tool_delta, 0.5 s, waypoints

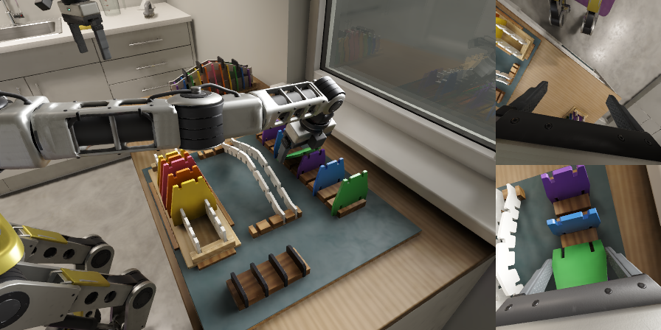R 109 470 650, -18 92 34, 89 0 46, 96. L -430 234 832, 0 100 0, -79 0 62, 110. Base. Camera 528, -3 61 79, 100 5 0

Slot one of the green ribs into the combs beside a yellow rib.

R527485447500495500490 L500500500
